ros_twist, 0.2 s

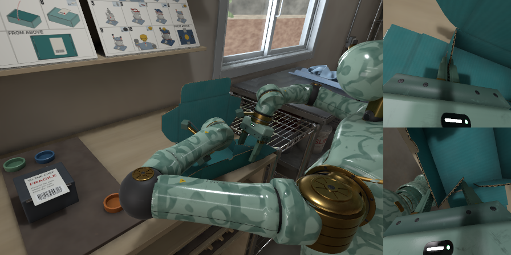R 440 -21 45, 6 33 -94, 96 -28 -4, 66. L 553 162 29, 61 -1 -79, -2 -100 0, 2. Base. Camera 56 618 521, 64 -61 -47, -67 -74 5

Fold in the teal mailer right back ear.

right_twist: {linear: {x: 0.019, y: -0.104, z: 0.002}, angular: {x: 0.23, y: 0.29, z: -0.93}}
right_gripper: {position: 0.066}
left_twist: {linear: {x: 0.000, y: 0.000, z: 0.000}, angular: {x: 0.00, y: 0.00, z: 0.00}}
left_gripper: {position: 0.000}
cmd_vel: {linear: {x: 0.000, y: 0.000}, angular: {z: 0.00}}
